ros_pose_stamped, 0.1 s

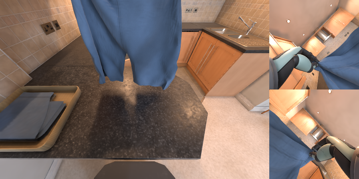R 572 -140 1431, 68 5 -74, 74 -1 68, 0, tips 14 37 103, 17 46 105, 4 44 104. L 567 184 1454, 71 -7 -70, -70 5 -72, 0, tips 11 -40 101, 19 -47 105, 3 -45 103. Base. Head 0 39. Camera 147 0 1365, 69 0 -73, 0 -100 0
right_pose: {position: {x: 0.5716, y: -0.1400, z: 1.4312}, orientation: {x: 0.657, y: 0.660, z: 0.276, w: 0.237}}
right_gripper: {position: 0.0000}
right_thumb: {thumb_x: 0.0140, thumb_y: 0.0374, thumb_z: 0.1026}
right_index: {index_x: 0.0172, index_y: 0.0456, index_z: 0.1048}
right_middle: {middle_x: 0.0044, middle_y: 0.0440, middle_z: 0.1035}
left_pose: {position: {x: 0.5673, y: 0.1842, z: 1.4538}, orientation: {x: -0.624, y: 0.678, z: -0.291, w: 0.258}}
left_gripper: {position: 0.0000}
left_thumb: {thumb_x: 0.0114, thumb_y: -0.0398, thumb_z: 0.1013}
left_index: {index_x: 0.0187, index_y: -0.0465, index_z: 0.1053}
left_middle: {middle_x: 0.0033, middle_y: -0.0455, middle_z: 0.1034}
base: {forward: 0.0000, left: 0.0000, turn_left: 0.000}
head: {pan: 0.002, tilt: 0.680}

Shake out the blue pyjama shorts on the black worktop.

right_pose: {position: {x: 0.5682, y: -0.1411, z: 1.4384}, orientation: {x: 0.656, y: 0.655, z: 0.273, w: 0.257}}
right_thumb: {thumb_x: 0.0178, thumb_y: 0.0667, thumb_z: 0.0840}
right_index: {index_x: 0.0163, index_y: 0.0222, index_z: 0.0918}
right_middle: {middle_x: 0.0042, middle_y: 0.0355, middle_z: 0.0985}
left_pose: {position: {x: 0.5689, y: 0.1840, z: 1.4470}, orientation: {x: -0.640, y: 0.666, z: -0.278, w: 0.264}}
left_thumb: {thumb_x: 0.0174, thumb_y: -0.0664, thumb_z: 0.0839}
left_index: {index_x: 0.0156, index_y: -0.0227, index_z: 0.0919}
left_middle: {middle_x: 0.0036, middle_y: -0.0370, middle_z: 0.0993}
